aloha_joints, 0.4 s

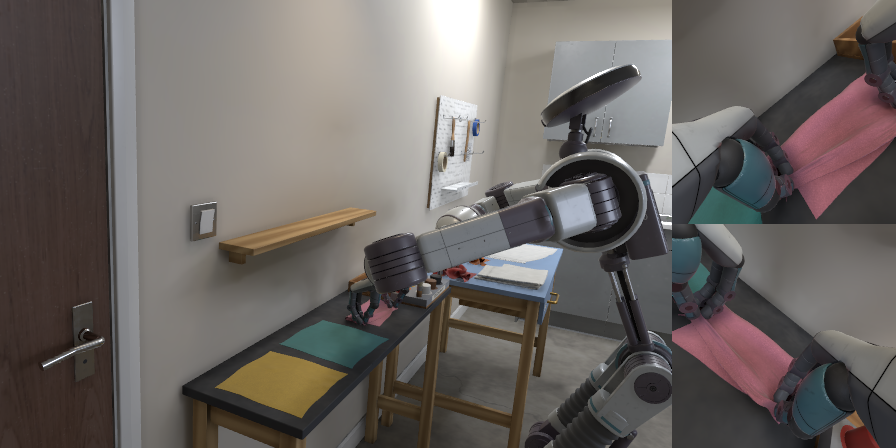R joints 94 52 -103 120 28 -60 79, 628 -138 821, 1 1 -100, 99 17 1, 0, tips 22 53 151, 30 69 154, 6 67 153. L joints 91 42 -97 114 29 -65 78, 657 59 820, 1 0 -100, -98 18 -1, 0, tips 23 -55 151, 30 -72 153, 6 -62 154. Torso joints 487. Base. Camera 51 1520 1437, 44 -88 -19, -89 -46 6
[1.583, 0.739, -1.697, 1.994, 0.501, -1.135, 1.358, 0.00, 0.023, -0.055, 0.151, 0.030, -0.072, 0.153, 0.006, -0.062, 0.154, 1.645, 0.911, -1.798, 2.092, 0.481, -1.043, 1.383, 0.00, 0.022, 0.053, 0.151, 0.030, 0.069, 0.154, 0.006, 0.067, 0.153, 0.487, 0.000, 0.000, 0.000]

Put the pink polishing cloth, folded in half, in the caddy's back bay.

[1.596, 0.748, -1.683, 2.016, 0.505, -1.150, 1.356, 0.00, 0.025, -0.076, 0.141, 0.029, -0.060, 0.148, 0.007, -0.054, 0.149, 1.669, 0.918, -1.791, 2.108, 0.502, -1.057, 1.373, 0.00, 0.025, 0.073, 0.142, 0.029, 0.053, 0.147, 0.006, 0.062, 0.150, 0.487, 0.000, 0.000, 0.000]
